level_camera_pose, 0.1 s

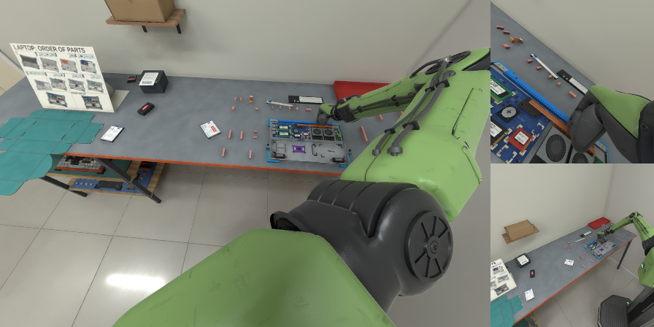R 350 588 581, 0 100 9, -1 -9 100, 0, tips 23 46 82, 17 50 125, 6 43 76, -10 40 68. Base. Camera 626, 0 86 52, 100 0 0
R588647395500600509499491600000t500500500i500500500m500500500r500500500 B500500500

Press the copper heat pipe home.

R582647395500600508497492600000t498498499i500498499m500501499r500500498
